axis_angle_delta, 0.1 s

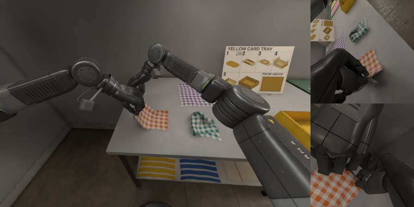R 557 113 955, 0 -1 -100, -8 100 -1, 0, tips 16 38 125, 22 54 127, 7 52 127, -12 47 122, -27 49 109. L 467 109 955, 20 2 -98, -7 100 0, 0, tips 13 -39 125, 22 -52 126, 3 -53 126, -13 -47 122, -27 -49 109. Base. Head 3 32. Camera 165 6 1273, 75 4 -66, 5 -100 -1

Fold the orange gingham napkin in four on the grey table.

right position: 0.0 -0.1 1.3; rotation: -0.05 0.13 -0.99 0.5; thumb: 0.4 4.1 -2.2; index: -0.2 -2.4 -1.1; middle: -0.2 -1.4 -0.7; ring: 0.0 0.0 0.0; little: 0.0 0.0 0.0
left position: 0.0 -0.1 1.3; rotation: -0.26 0.96 0.06 0.1; thumb: 0.7 -4.0 -2.2; index: -0.3 2.2 -1.1; middle: 0.3 1.2 -0.7; ring: 0.0 0.0 0.0; little: 0.0 0.0 0.0
base: 0.0 0.0 0.0
